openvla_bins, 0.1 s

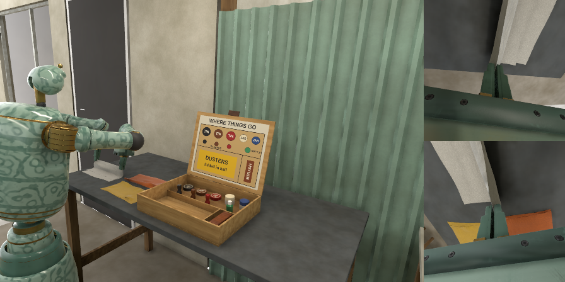R -515 153 1593, -17 98 5, 56 5 83, 3. L -717 113 1728, -16 99 6, -56 -4 -83, 3. Base. Camera 599, 4 -97 -23

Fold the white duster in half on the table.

130 132 132 126 127 130 0 130 132 132 126 128 129 1 128 128 128
